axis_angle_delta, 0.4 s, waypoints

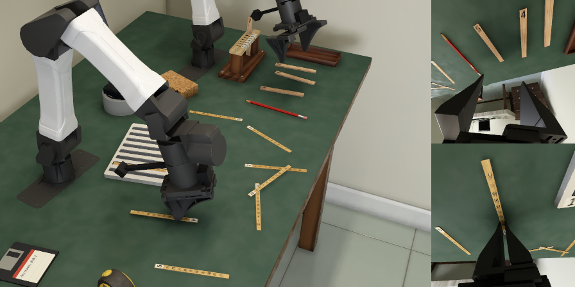R 355 -272 815, 22 10 -97, -39 92 1, 8. L 336 303 912, 42 -4 -91, 40 91 14, 75. Camera 837 -940 1626, -40 68 -61, 86 51 1

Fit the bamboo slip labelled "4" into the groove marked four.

right position: -3.9 5.0 4.3; gripper: 0.4
